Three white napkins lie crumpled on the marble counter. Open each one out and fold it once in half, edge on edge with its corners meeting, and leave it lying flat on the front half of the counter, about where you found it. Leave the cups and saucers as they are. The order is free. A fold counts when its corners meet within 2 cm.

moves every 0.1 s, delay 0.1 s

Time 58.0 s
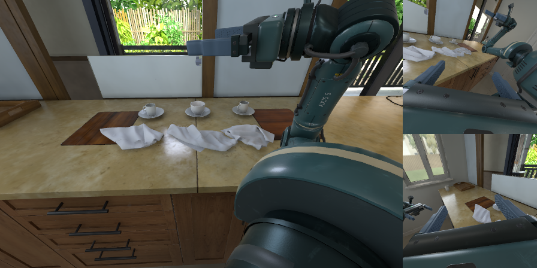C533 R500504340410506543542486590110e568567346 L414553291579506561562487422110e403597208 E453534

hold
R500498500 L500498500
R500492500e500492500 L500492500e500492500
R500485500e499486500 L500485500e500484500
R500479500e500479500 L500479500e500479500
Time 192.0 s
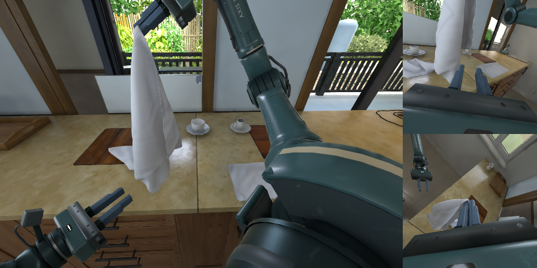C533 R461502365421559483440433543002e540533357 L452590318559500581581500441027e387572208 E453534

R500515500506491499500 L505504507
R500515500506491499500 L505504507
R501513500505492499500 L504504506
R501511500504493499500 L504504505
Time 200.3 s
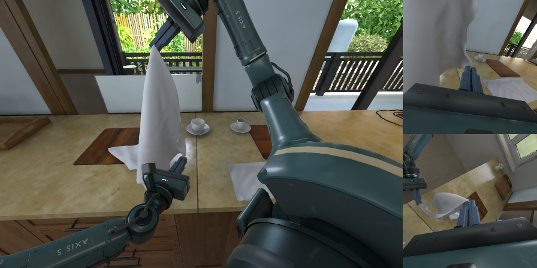C533 R468510370426566484433433531002e545536357 L484588349528507596596500471002e410564253 E453534

R534497523497517496500 L504469482492502503500
R535499523496517496500 L505468484492501503500
R536501523496517496500 L506468486491501503500
R537504523496517496500 L506469489491502503500
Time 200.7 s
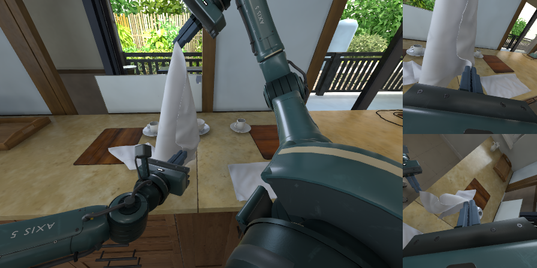C533 R485509381428569499441439552002e555534354 L485573341530520593595500470002e407537253 E453534

R538507523496516496500 L506468492491502503500
R539509522496516496500 L507469494491502503500
R540511522496517495500 L508469495491501503500
R540513521496517495500 L507470496491501504500
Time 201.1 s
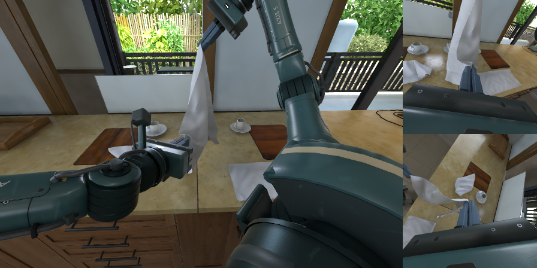C533 R500512390433573510451445568002e561535353 L488560338531532589595500467002e410518251 E453534

R539514519496517496500 L507471497491502504500
R538515518496516496500 L507473498491501503500e531451480
R537516517496516495500 L507476499491501503500e536455480
R537518515495516494500 L507478501491501503500e536464482
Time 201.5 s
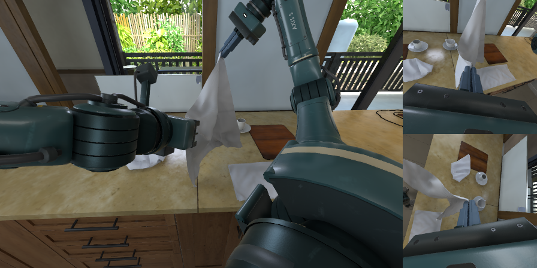C533 R517518399442578522466453581002e569536349 L490547337530546584594501466002e422495243 E453534

R536519512495515495500 L507478503493500503500e523481490
R532519511496514496500 L507481503494501502500e507497500
R529518510496513496500 L506484503493501502500e497506507
R524515507496511496500 L504488503494501502500e496508509
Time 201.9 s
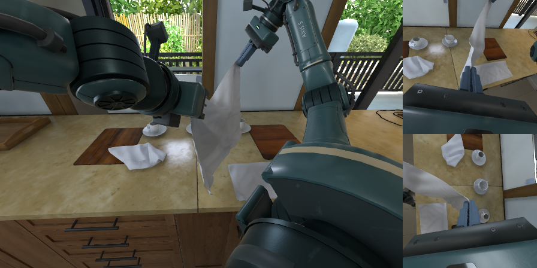C533 R532526405453584528483461590002e575538346 L494537338529556578594501465002e432485239 E453534

R520512506497509497500 L504491502496501502500
R515509504498507497500 L503493501497501501500
R509506502498504498500 L502495501
R504503501499502499500 L501498500499500500500
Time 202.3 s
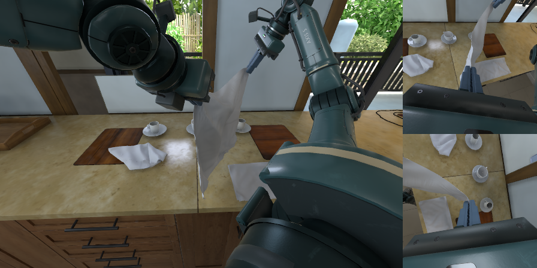C533 R542532408462588530494466594002e579539344 L496533339528562573593500463002e431488242 E453534

hold
L500500500
hold
hold
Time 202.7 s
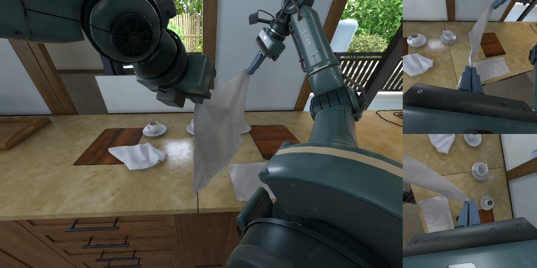C533 R543533408463588530496466594002e579539344 L496533339528563572593500463002e431489243 E453534

hold
hold
hold
hold
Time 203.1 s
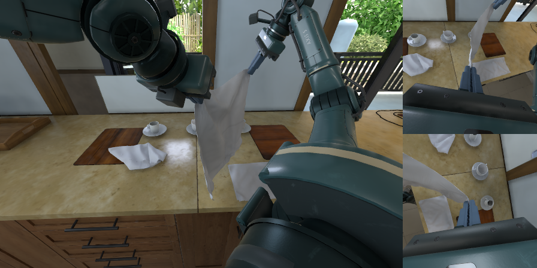C533 R543533408463588530496466594002e579539344 L496533339528563572593500463002e431489243 E453534

hold
hold
hold
hold
